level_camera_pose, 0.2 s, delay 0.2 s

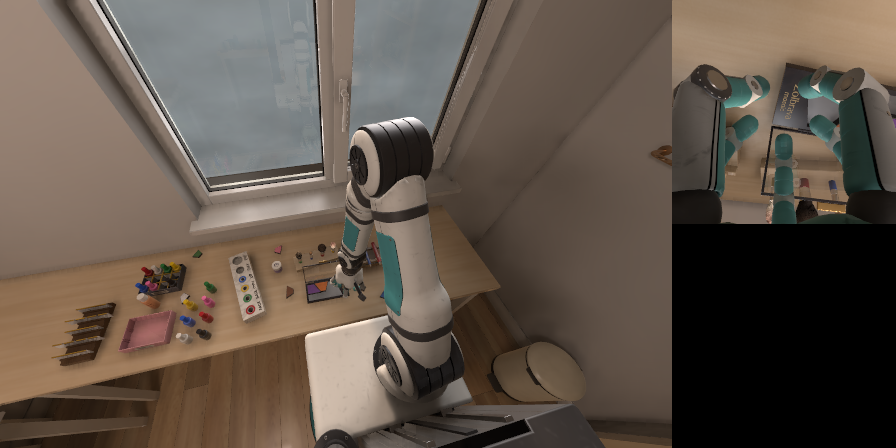R 48 844 380, -1 100 7, -86 -4 50, 50, tips 0 -33 147, 31 -10 147, 20 27 147, -20 27 147, -32 -10 147. Base. Camera 907, 0 77 63, 100 0 0
R512711345499600507414496550050t500500500i500500500m500500500r500500500l500500500 B500500500

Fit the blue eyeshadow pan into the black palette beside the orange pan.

R522711344500600505466496594051
